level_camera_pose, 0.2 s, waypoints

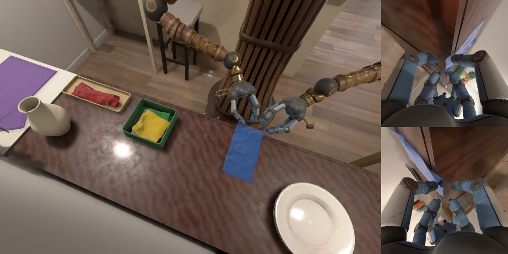R 285 734 432, 29 51 -81, 82 30 48, 49, tips 0 -34 179, 34 0 178, 0 34 179, -35 0 178. L 375 734 397, -77 51 -39, 27 -31 -91, 49, tips 0 34 179, 34 0 179, 0 -35 179, -34 0 179. Base. Camera 745, 2 88 47, 100 -2 0
R571683358529551419582530548049t500500500i500500500m500500500r500500500 L594683349423551461527469409049t500500500i500500500m500500500r500500500 B500500500

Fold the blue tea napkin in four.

R571683358529551419582530548051i502500500 Lt500499500
